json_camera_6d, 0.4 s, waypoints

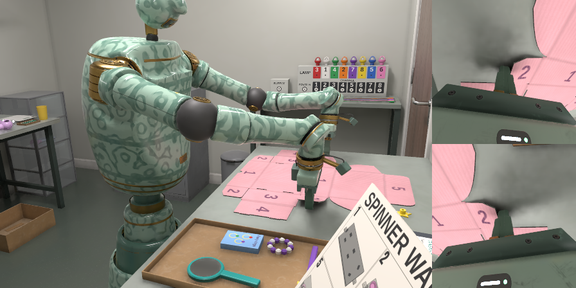R 249 160 977, 10 89 45, -37 45 -81, 0. L 405 46 1343, -4 99 10, -37 8 -92, 0. Base. Camera 451, -4 -96 -28
{"right": {"position": [0.249, 0.160, 0.977], "rotation": [0.924, 0.086, -0.373, -0.370, 0.450, -0.813], "gripper": 0.000}, "left": {"position": [0.405, 0.046, 1.343], "rotation": [0.927, 0.072, -0.367, -0.372, 0.078, -0.925], "gripper": 0.000}, "base": [0.000, 0.000, 0.000]}

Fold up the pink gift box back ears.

{"right": {"position": [0.254, 0.140, 0.983], "rotation": [0.925, 0.083, -0.372, -0.334, 0.648, -0.685], "gripper": 0.000}, "left": {"position": [0.399, 0.034, 1.325], "rotation": [0.927, 0.066, -0.368, -0.355, -0.154, -0.922], "gripper": 0.000}, "base": [0.000, 0.000, 0.000]}
